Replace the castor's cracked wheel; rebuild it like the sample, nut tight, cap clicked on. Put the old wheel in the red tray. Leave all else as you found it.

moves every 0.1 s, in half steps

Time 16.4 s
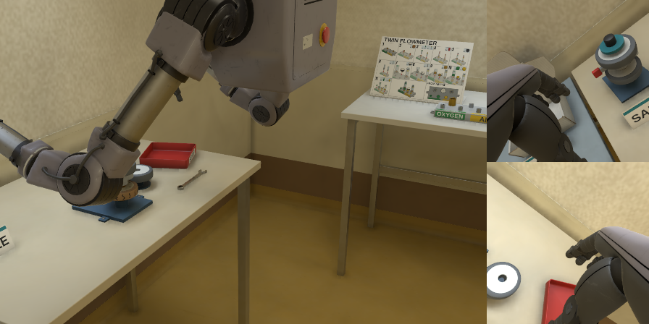C522 R437613672500600500411500545096t515488623i526605624m505606625r484606622l460602603e517608627 L335626510500600500589500455096t515512623i526395624m505394625r484394622l460398603e432600479

hold
B500498497
B499492488
B497484476
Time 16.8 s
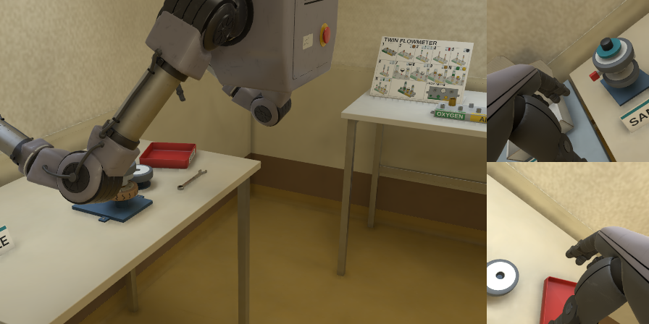C522 R441614675500600500412500547096t515488623i526605624m505606625r484606622l460602603e519608628 L335626515500600500588500453096t515512623i526395624m505394625r484394622l460398603e431600481

B495476464
B493468453
B491462443
B489456433
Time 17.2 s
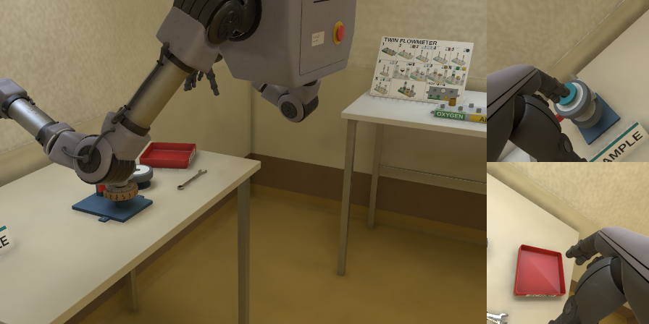C522 R471613695500600500419500559096t515488623i526605624m505606625r484606622l460602603e539608636 L343626552500600500580500441096t515512623i526395624m505394625r484394622l460398603e433600502

B488452428
B488449423
B487447419
B486447419
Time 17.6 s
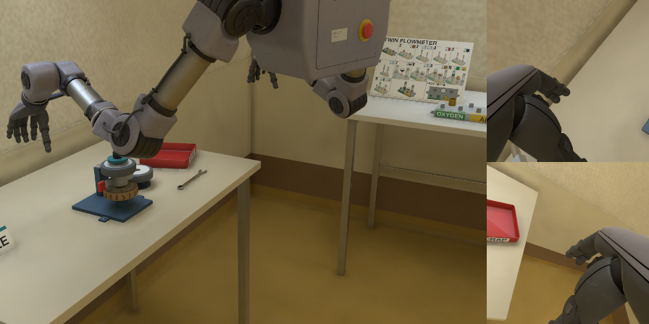C522 R522613718500600500435500576096t515488623i526605624m505606625r484606622l460602603e575608644 L366626607500600500565500424096t515512623i526395624m505394625r484394622l460398603e442600536

B486448420
B487449422
B489452427
B490457434
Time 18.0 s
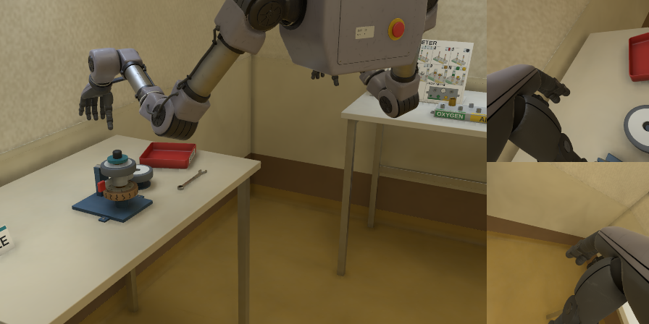C522 R576613727500600500453500588096t515488623i526605624m505606625r484606622l460602603e612608644 L400626653500600500547500412096t515512623i526395624m505394625r484394622l460398603e458600569

B491462442
B492468451
B495476464
B497484475
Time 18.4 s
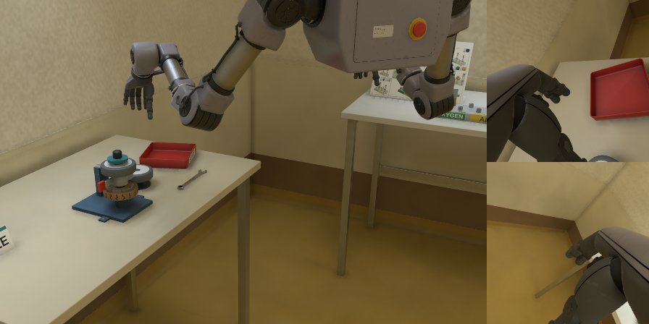C522 R609613727500600500465500594096t515488623i526605624m505606625r484606622l460602603e635608640 L424626676500600500535500406096t515512623i526395624m505394625r484394622l460398603e473600587

B499492487
hold
hold
hold
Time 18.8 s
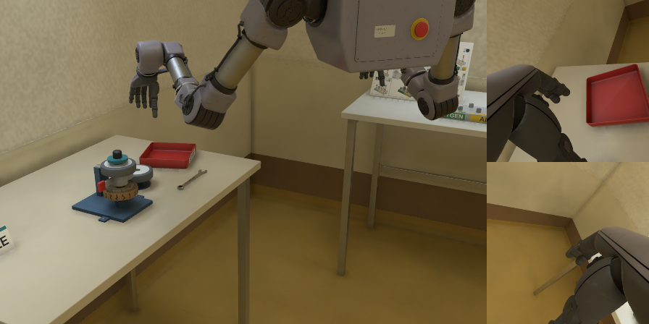C522 R611614727500600500466500594096t515488623i526605624m505606625r484606622l460602603e639608639 L426626678500600500534500406096t515512623i526395624m505394625r484394622l460398603e475600590

hold
L498500484500498500500t500499500i500501500m500501500r500501500
L492500468500492500500t500496501i500504501m500504500r500504500l501503502
L489502448500484500500t500493501i499507501m500508500r501508500l501505503
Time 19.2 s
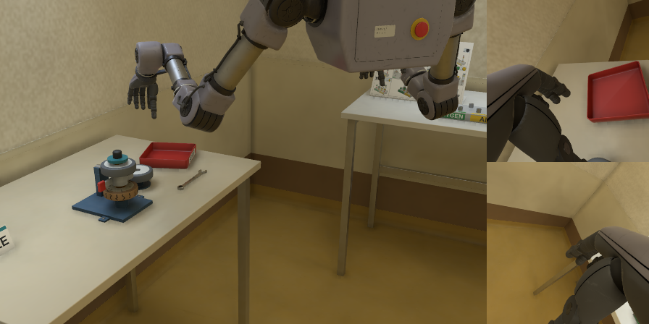C522 R611613727500600500466500594096t515488623i526605624m505606625r484606622l460602603e638608639 L425626674500600500537500407096t515510624i526397625m505396625r484396622l461399604e474600586

L487502438500474500500t500491501i499509501m500510500r501510500l502508504
L486504431500464500500t500490500i499510500m500511500r501510500l502508504
L486504428500458500500t500489500i499510500m500511500r501510500l502509503
L486504428500456500500t500489500i499510500m500511500r501510500l502509502
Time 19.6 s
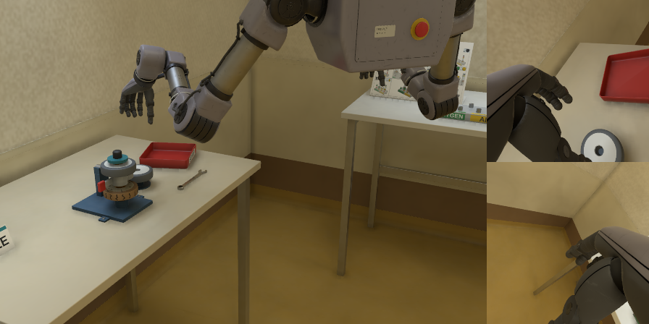C522 R611613727500600500466500594096t515488623i526605624m505606625r484606622l460602603e639608639 L422627660500600500560501420072t515497624i524410626m505410625r485409622l463411609e471602572

L484504430500454500500t500489500i499510500m500511500r501511500l502509501
L486504434499454499500t500489500i499511500m500511500r501511500
L486506434499454499500t500490500i500503500m500502500r500505500l501504500
L486506434500454500500t500501500m500501500r500501500l500501500
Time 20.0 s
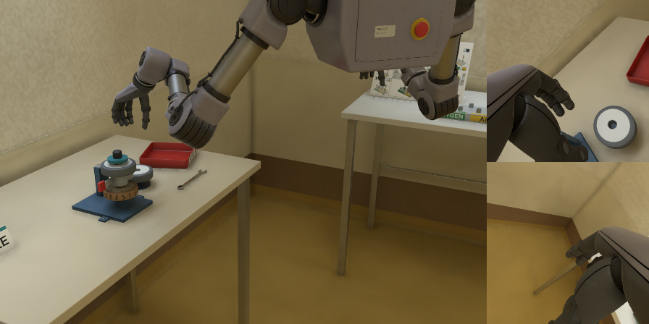C522 R611613727500600500466500594096t515488623i526605624m505606625r484606622l460602603e639608639 L419628646500600500583500444049t515484624i523420626m505419625r486420622l465419609e470601560

L484508430500452500500t500501500i500501500m500502500r500502500l501504500
L484510427500454500500t500498500m500501500
L483512425499458499500t501480497i499510499m500505499
L484514430497468500500t500499500i500501500m500501500
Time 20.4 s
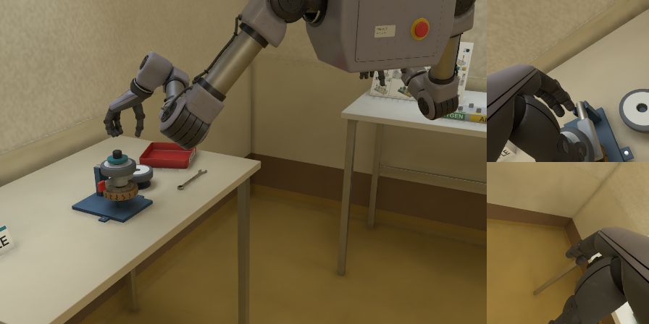C522 R611613727500600500466500594096t515488623i526605624m505606625r484606622l460602603e639608639 L416630631500600500596500473038t516476623i523425625m505422625r486422622l465422609e467596548

L487518441499480501500t500503500i500500499m500501500
L492520456500488500500i500497500
L495520473
L497514489
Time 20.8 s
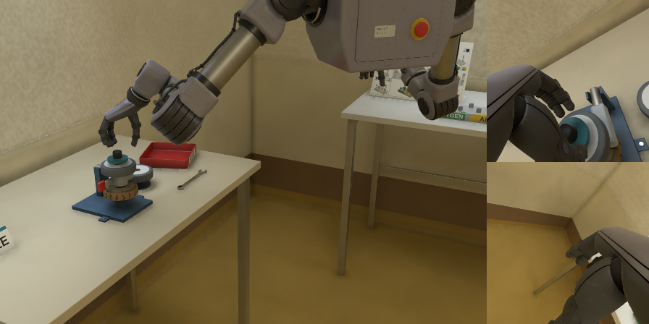C522 R611613727500600500466500594096t515488623i526605624m505606625r484606622l460602603e639608639 L414634623500600500598500480046t515484624i523422625m505422625r486422622l465422609e464590539

L498506496
hold
hold
hold
R500494500 L501502501
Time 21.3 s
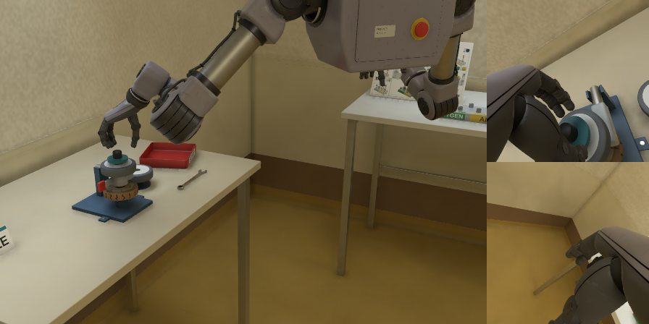C522 R611613727500600500466500594096t515488623i526605624m505606625r484606622l460602603e638608639 L414634622500600500598500480046t515484624i523422625m505422625r486422622l465422609e464590538

R500484500e500484500 Le514500505
R500474500e501472499 Le521494507
R500468500e500464497 Le524490509
R500470500e501468499 L500502500e524490509
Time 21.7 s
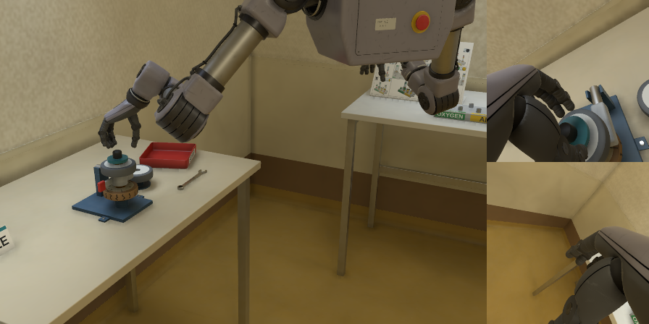C522 R611609727500600500466500594096t515488623i526605624m505606625r484606622l460602603e638604639 L414634622500600500598500480046t515484624i523422625m505422625r486422622l465422609e467589539

R500470500e500468500 Le520488508
R500476500e500474500 Le516490507
R500484500e500484500 L500500500
hold
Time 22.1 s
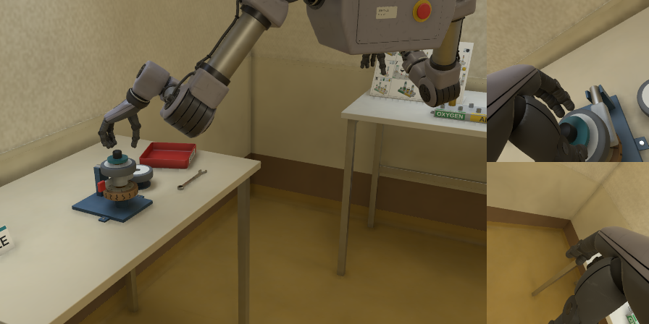C522 R611604727500600500466500594096t515488623i526605624m505606625r484606622l460602603e638599639 L414634622500600500598500480046t515484624i523422625m505422625r486422622l465422609e471587541

hold
hold
hold
L490506485t500497500i500502500m500503500r500503500l501503500
L480514472t500496500m500501500r500504500l501504500
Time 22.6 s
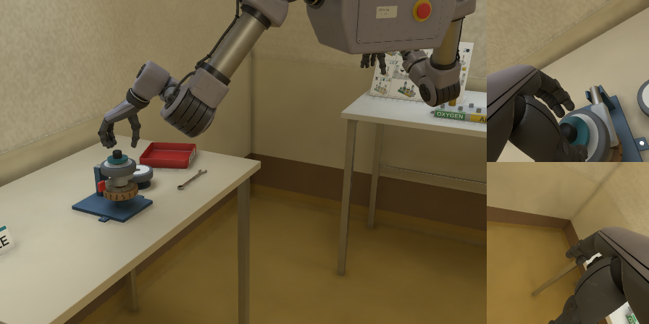C522 R611603727500600500466500594096t515488623i526605624m505606625r484606622l460602603e638598639 L414635622500600500598500480046t515484624i523423625m505423625r487423622l466423609e470586540

L480520472t501484497i499508499m500504499
L490520487t500498500i500502500m500502500
L499520499t500493499i500504500m500503500r500501500
L500518500t499506502i500499501m500501501
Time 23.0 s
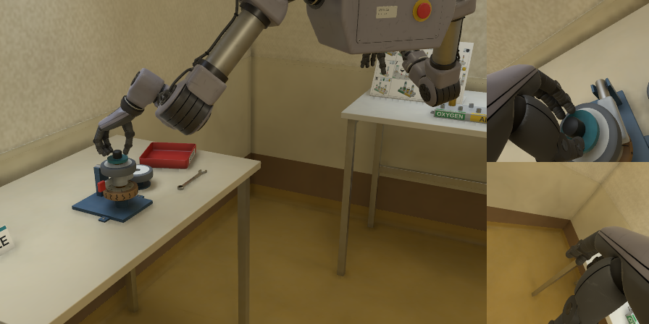C522 R611603727500600500466500594096t515488623i526605624m505606625r484606622l460602603e638598639 L411639618500600500598500480034t516476623i523427625m505426625r487426622l466426609e469585538

L500512500
hold
Lt500502500
hold
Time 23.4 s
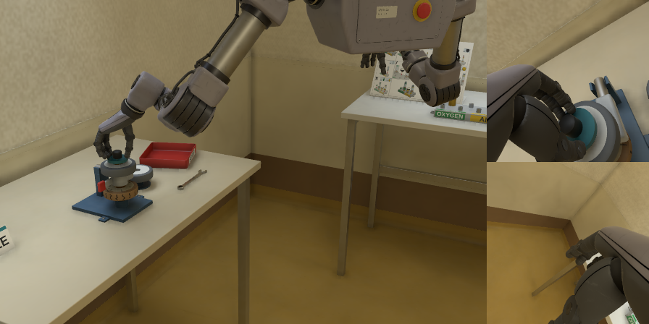C522 R611603727500600500466500594096t515488623i526605624m505606625r484606622l460602603e638598639 L411640618500600500598500480037t515479625i523427626m505427626r487426622l466426609e470586538

hold
hold
Lt500496500i500505500m500504500r500504500l501503500
L499498499t500495500i499506500m500506500r500505500l501505500
Lt500495500i499507500r500505500l501505500
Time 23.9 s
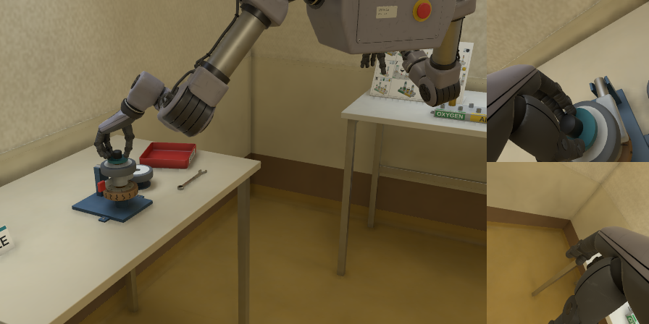C522 R611603727500600500466500594096t515488623i526605624m505606625r484606622l460602603e638598639 L411640618500600500598500480029t515476624i522432626m505431626r487430622l467430609e470585538

Lt500495500i499507500m500506500r500505500l501505500
Lt500496500i499507500m500506500r500505500l501505500
Lt500496500i500502499m500506500r500505500l501505500
Lt500496500i500501499m500506500r500505500l501505500
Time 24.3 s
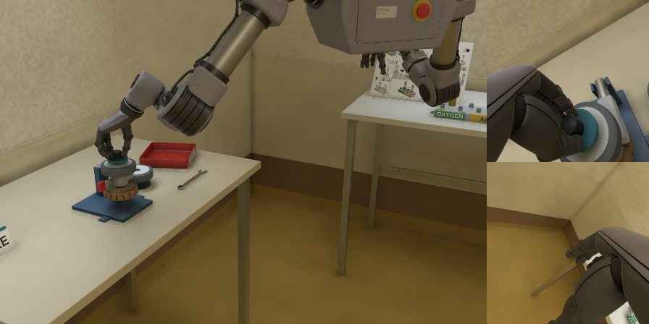C522 R611603727500600500466500594096t515488623i526605624m505606625r484606622l460602603e638598639 L410640618500600500598500480021t515472625i522435626m505437626r488436622l468436609e470585538

Lt500499500i500505499m500501499r501506500l501505500
Lt501486496i499513497m500505498r501508500l501507500
Lt503472489i498520494m500509496
Lt505463482i498524490m500512494
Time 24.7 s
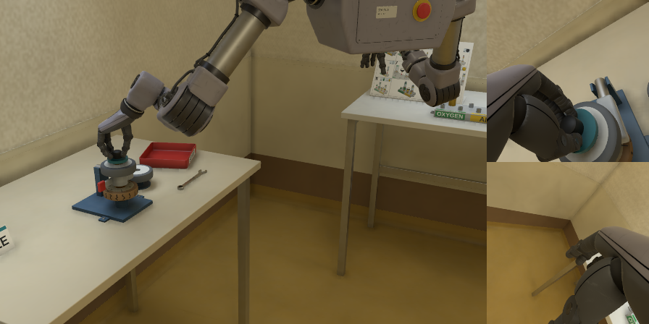C522 R611603727500600500466500594096t515488623i526605624m505606625r484606622l460602603e638598639 L411640618500600500598500480017t515469624i522436626m505437626r488444622l470443609e470585538

Lt505465483i498524490
Lt505465483i498526490m500513494r500501500l500501500
Ll500501500
L500500497
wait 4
L497496497
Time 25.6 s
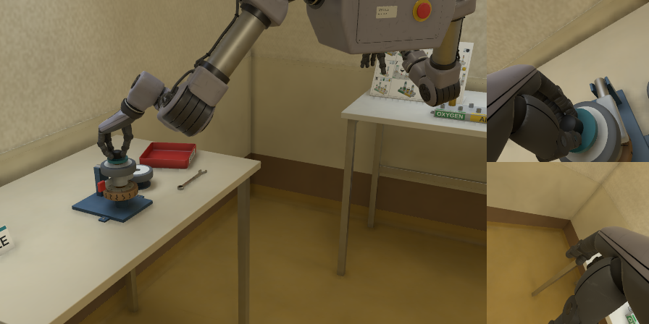C522 R611603727500600500466500594096t515488623i526605624m505606625r484606622l460602603e638598639 L411640618500600500598500480016t514468624i522436626m505437625r489445622l470444609e470585538

L497492497
L496488499
L493484499
L493482499
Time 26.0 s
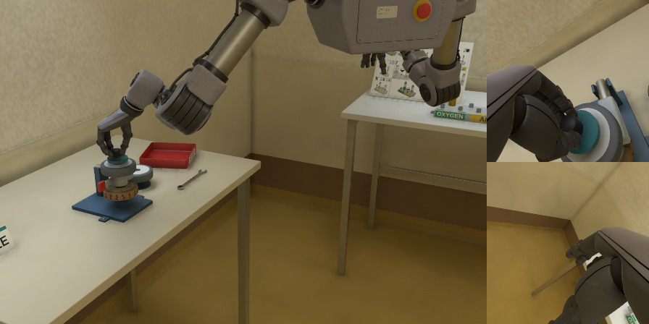C522 R611603727500600500466500594096t515488623i526605624m505606625r484606622l460602603e638598639 L410638618500600500598500480016t514468624i522436627m505437626r489445622l470444609e469584537

L493484499
L499490501
L499490501
hold
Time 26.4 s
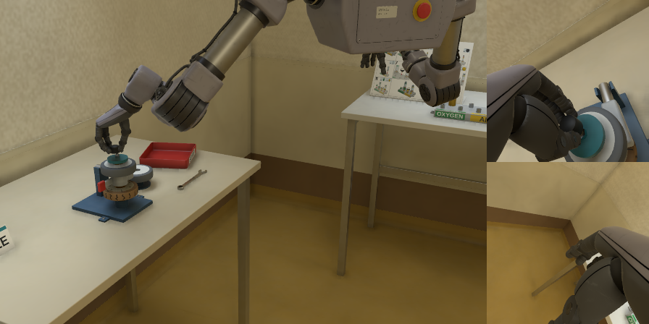C522 R611603727500600500466500594096t515488623i526605624m505606625r484606622l460602603e638598639 L409636618500600500598500480016t514468624i522436627m505437626r489445622l470444609e467582537

hold
hold
L500488500t507469486i498524490m500512495
L504478501t506474490i498521492m500511496
L518480504t505478492i498519493m500509496
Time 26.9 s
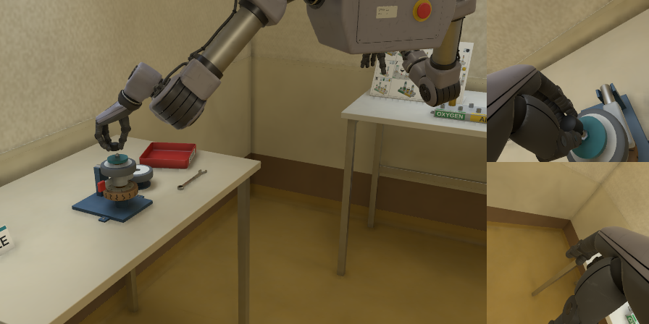C522 R611603727500600500466500594096t515488623i526605624m505606625r484606622l460602603e638598639 L410634618500600500598500480017t515468624i522436627m505437626r489445622l470444609e465580536

L537492505t503481494i499517494m500509497
L557510507t503483494i499516494m500508497
L572526508t503483495i499515495
L585544512t503484495i499514496m500506498
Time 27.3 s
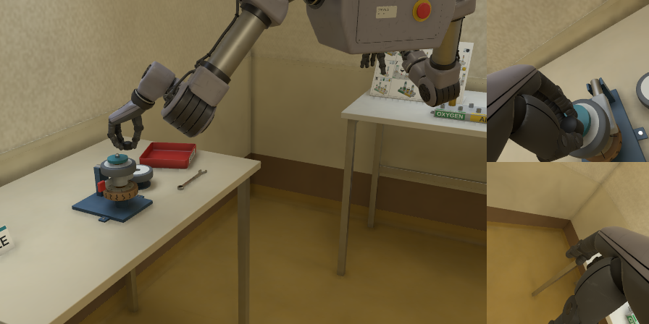C522 R611603727500600500466500594096t515488623i526605624m505606625r484606622l460602603e638598639 L420635619500600500598500480017t516470624i522437626m505438625r489445622l470444609e473587536

L591556512t502484495i499513496m500505498
L588566512
L582574510t501485496i499512496
L574580510
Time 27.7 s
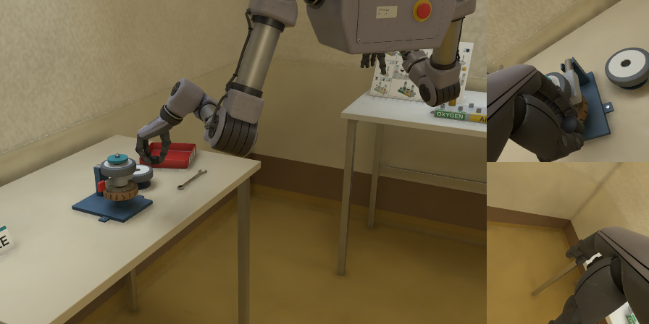C522 R611603727500600500466500594096t515488623i526605624m505606625r484606622l460602603e638598639 L438648622500600500598500480018t516471624i522437626m505438625r489445622l470444609e497600542

L567586509
L557592507
L547594506t502485496m500504499
L530586504
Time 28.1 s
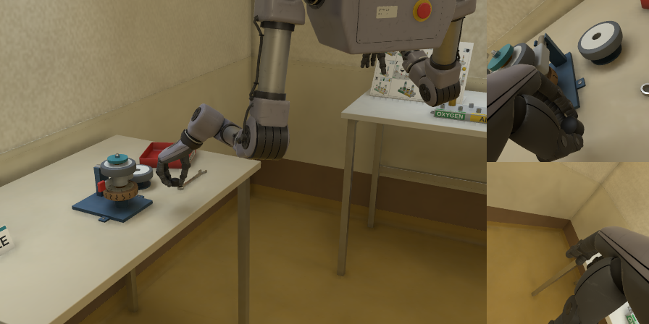C522 R611603727500600500466500594096t515488623i526605624m505606625r484606622l460602603e638598639 L449664623500600500598500480018t515471624i522438626m505438625r489445622l470444609e513605547

L518574501
L507552501
L503534500
L500522500
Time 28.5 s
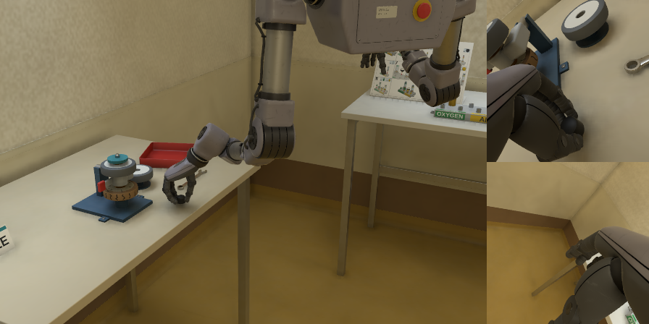C522 R611603727500600500466500594096t515488623i526605624m505606625r484606622l460602603e638598639 L453678624500600500598500480018t515471624i522438626m505438626r489445622l470444609e516606550

L499516499
L500510500
hold
hold
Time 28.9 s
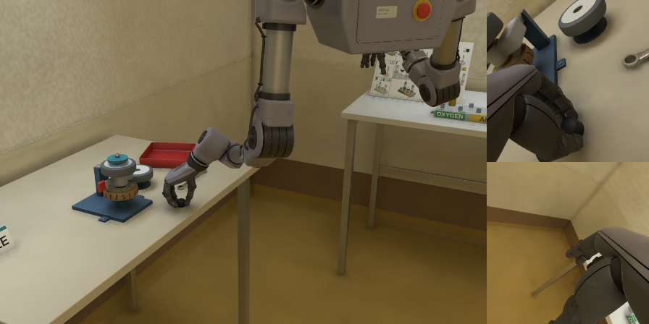C522 R611603727500600500466500594096t515488623i526605624m505606625r484606622l460602603e638598639 L453681623500600500598500480019t515471624i522437626m505438626r489445622l470444609e516606551

hold
Lt501492498i500505498m500502499
Lt500499500i500501500m500501500
Lt500501500i500499500m500499500r500499500l500499500
hold
Lt500501500i500499500m500499500r500498500l500498500
Lt500501500m500498500r500498500l500498500
Lt500505500i500495500m500494500r499494500l499495500
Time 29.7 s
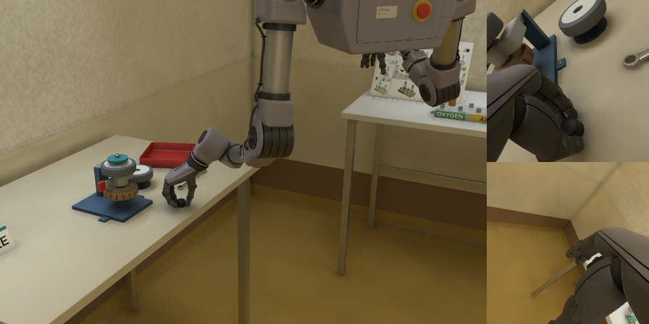C522 R611603727500600500466500594096t515488623i526605624m505606625r484606622l460602603e638598639 L453681623500600500598500480022t515473625i522435626m505436626r488444622l470442609e516606551

Lt500507499i501491499m500491499r499488500l498491500
Lt500509499i501490499m500490499r498483500l497485500
Lt500507500i501492500m500492500
Lt500503500i500496500m500495500r499491500l498490500
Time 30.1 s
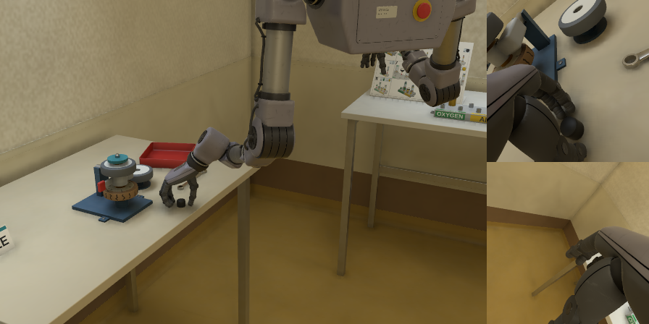C522 R611603727500600500466500594096t515488623i526605624m505606625r484606622l460602603e638598639 L453681623500600500598500480043t515483624i523424626m505425625r487426622l467427609e516606551

hold
hold
hold
L500496500
L500488500
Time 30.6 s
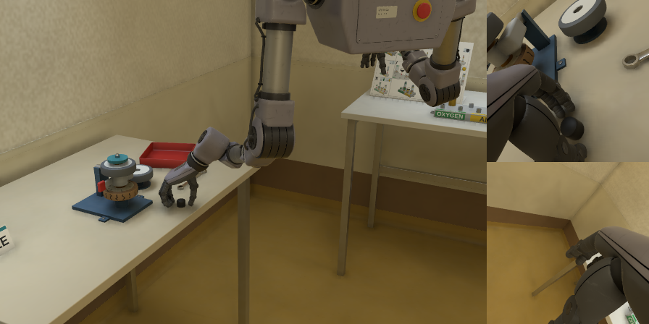C522 R611603727500600500466500594096t515488623i526605624m505606625r484606622l460602603e638598639 L453680623500600500598500480044t515483624i523424626m505423625r487424622l466424609e516606551

L500480500
L500476500
L499470499
L499466499
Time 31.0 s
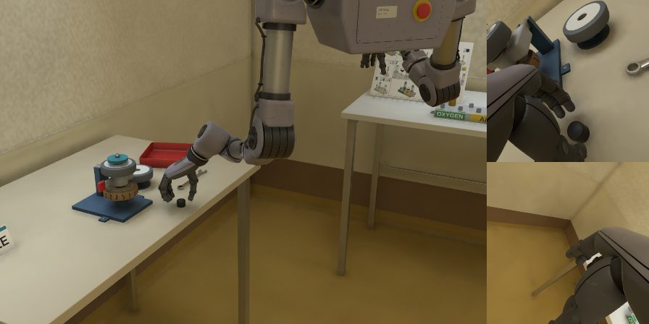C522 R611603727500600500466500594096t515488623i526605624m505606625r484606622l460602603e638598639 L453675623500600500598500480044t515483624i523424626m505423625r487424622l466424609e516605549

L500470500
hold
hold
L500500500
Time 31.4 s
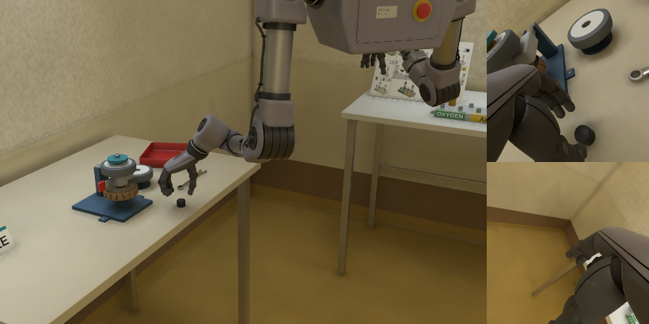C522 R611603727500600500466500594096t515488623i526605624m505606625r484606622l460602603e638598639 L453672623500600500598500480044t515483624i523424626m505423625r487424622l466424609e516605548

hold
Lt500501500i500498500m500501500
Lt500507501i501491501m500509497r500505498l500501500
Lt500517501i502481501m500525479r502520487l503515497
Lt500524500i502477500m500531459r502536465l507534482
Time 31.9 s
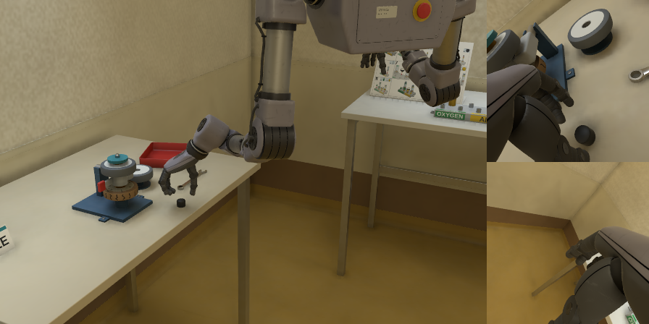C522 R611603727500600500466500594096t515488623i526605624m505606625r484606622l460602603e638598639 L453672623500600500598500480053t515494625i524410627m505442613r488438614l468433608e516605548

Lt501523498i502482498m500520460r502529456l507537460
Lt500514498i501490498m500508474r500514460l504522458
Lm500501488r500502481l501506472
Lm500501494r500501493l499499488
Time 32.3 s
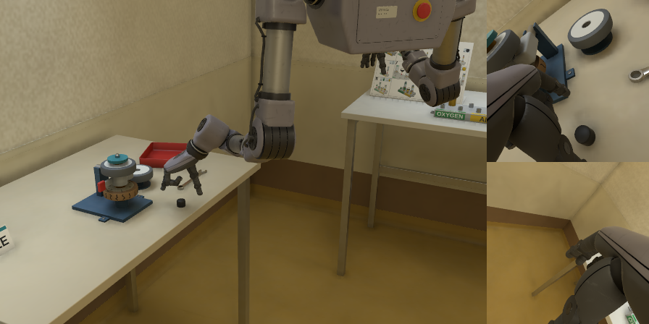C522 R611603727500600500466500594096t515488623i526605624m505606625r484606622l460602603e638598639 L453672623500600500598500480071t515512623i526395625m505456577r489460570l473463564e516605548

Lt500501500m500500496r500500496l500499494
Lt500494501i500501500
L500500506t500491501i499504501
L500500511t500488501i499507501
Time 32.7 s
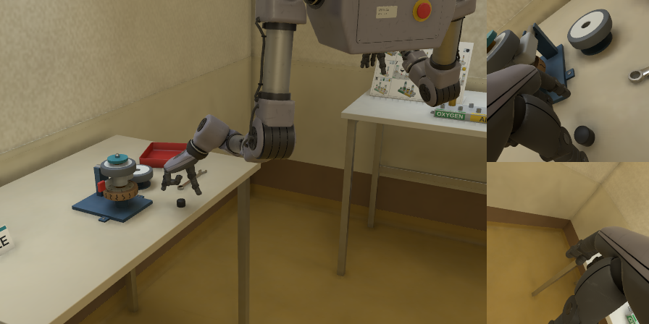C522 R611603727500600500466500594096t515488623i526605624m505606625r484606622l460602603e638598639 L453672624500600500598500480064t515507624i526398625m505456574r489460566l473462559e516605549

L500498520t500488501i499509501
L502498524i499510500
L502500527500502500500i499510496
L505500530t500499496i499510492
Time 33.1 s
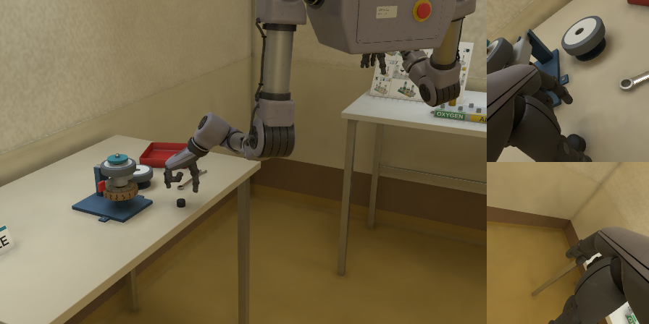C522 R611603727500600500466500594096t515488623i526605624m505606625r484606622l460602603e638598639 L453671629500600500598500479047t515496625i524412624m505456574r489460566l473462559e516606553

L504498534t500496492i499510488
L504498540t500492488i499509487
L502498544t500491486i499509491
L504500545t500490490i499509496
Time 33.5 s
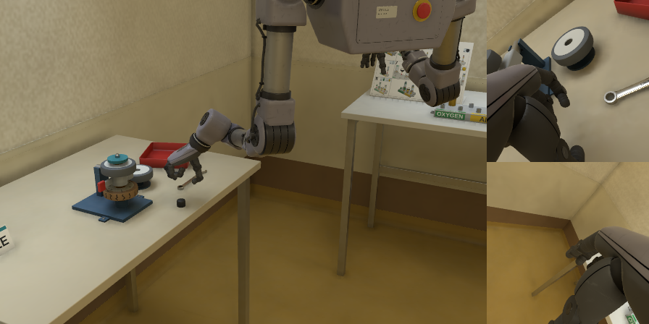C522 R611603727500600500466500594096t515488623i526605624m505606625r484606622l460602603e638598639 L454671637500600500598500479031t515486611i523425610m505456574r489460566l473462559e517607561

L504500548t500490495i499510499
L504500548t500489499i499505500
L504500551t500495500i499505500
L504502551500502500500t500498500
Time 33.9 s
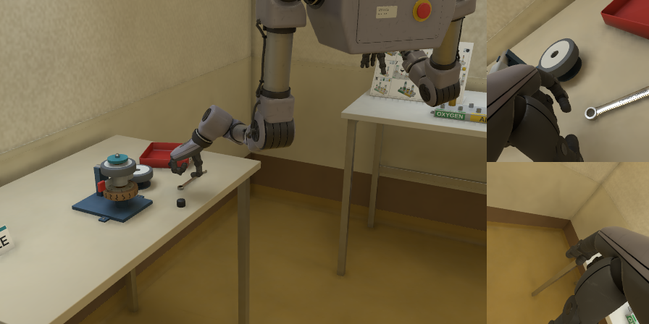C522 R611603727500600500466500594096t515488623i526605624m505606625r484606622l460602603e638598639 L455671648500600500598500479016t515476609i523433610m505456574r489460566l473462559e517607570

L504502551t500499500
L504502551t500498500
L504504548t500497500
L502504544t500499499i500502499
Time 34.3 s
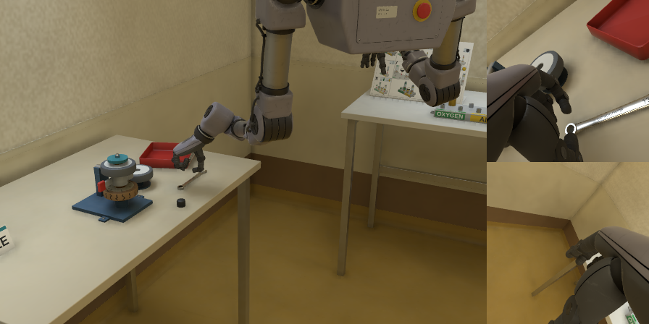C522 R611603727500600500466500594096t515488623i526605624m505606625r484606622l460602603e638598639 L456672658500600500598500478013t515474609i523435610m505456574r489460566l473462559e517606581

L504506540i500499500
L505506538t500499500i500499500
L504508534
L502508530
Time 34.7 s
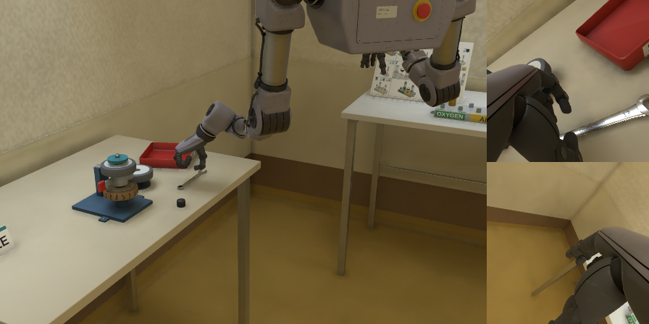C522 R611603727500600500466500594096t515488623i526605624m505606625r484606622l460602603e638598639 L456673665500600500598500478013t515473609i523434609m505456574r489460566l473462559e516604589

L500510523
L502510518
L500512511
L502512507
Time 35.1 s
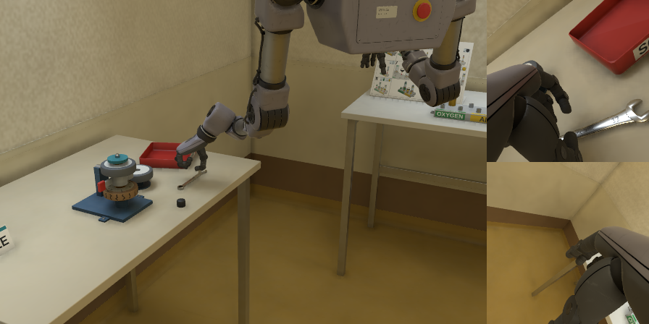C522 R611603727500600500466500594096t515488623i526605624m505606625r484606622l460602603e638598639 L457676669500600500598500478013t515473609i523434609m505456574r489460566l473462559e515602593

L500508503
hold
hold
L503514508500498500500
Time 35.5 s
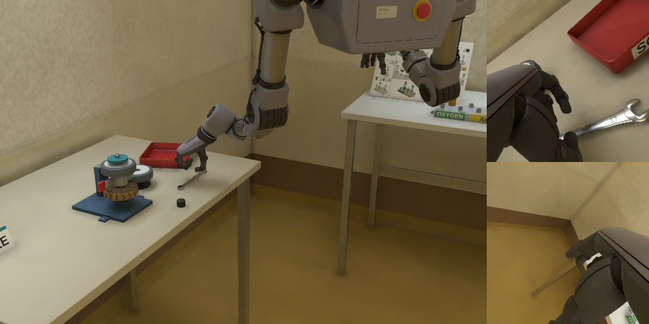C522 R611603727500600500466500594096t515488623i526605624m505606625r484606622l460602603e638598639 L457677669500600500598500478013t515473609i523434609m505456574r489460566l473462559e515602594

L506528514500496500500
L507534513
L504530507500498500500
L501526501
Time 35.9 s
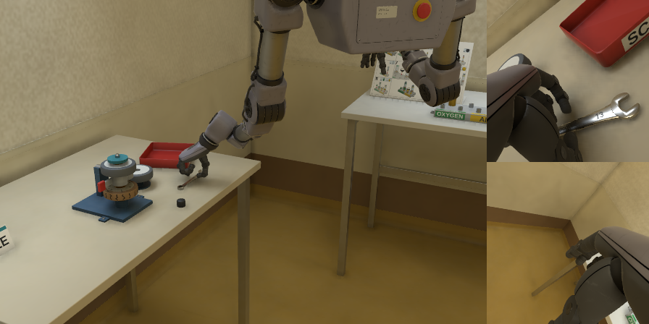C522 R611603727500600500466500594096t515488623i526605624m505606625r484606622l460602603e638598639 L458683671500600500598500480013t515473609i523434609m505456574r489460566l473462559e513600599

L500520500
L500512500
hold
L500502500
hold
